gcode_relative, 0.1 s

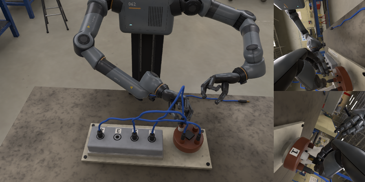R 625 196 145, 94 22 -25, -22 98 5, 6, tips 17 33 123, 24 56 125, 6 55 124, -14 43 56. L 522 311 181, 77 -39 -50, 36 92 -15, 37, tips 16 -20 123, 26 -73 125, 6 -73 125, -13 -40 67. Base. Camera 1186 77 856, -70 -8 -71, -11 99 0

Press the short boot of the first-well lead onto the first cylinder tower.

T1 G91 G1 X0.6 Y0.0 Z-1.6 A0.0 B0.0 C0.0 S0.0
T2 G91 G1 X0.0 Y0.0 Z0.0 A0.0 B0.0 C0.0 S37.5
